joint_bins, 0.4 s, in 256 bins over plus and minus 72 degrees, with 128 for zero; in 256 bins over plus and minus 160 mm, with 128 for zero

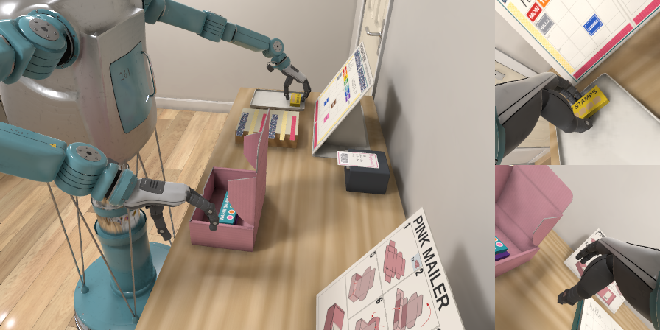R joints 54 104 -85 129 -12 -17 97, 392 -403 976, 34 7 -94, 92 17 34, 80, tips 15 -1 125, 21 94 125, 4 94 125. L joints 59 48 -68 22 116 -37 -48, 549 586 820, 0 0 -100, -100 -2 0, 46, tips 15 -16 124, 21 -78 125, 4 -77 125. Torso joints 351. Base. Camera 586 -932 1489, -13 82 -56, 99 16 1

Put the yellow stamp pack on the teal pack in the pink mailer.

128 128 128 128 128 128 128 214 128 128 128 128 128 128 128 128 128 128 128 128 128 128 128 128 88 128 126 128 128 133 128 128 130 128 128 128 128 128
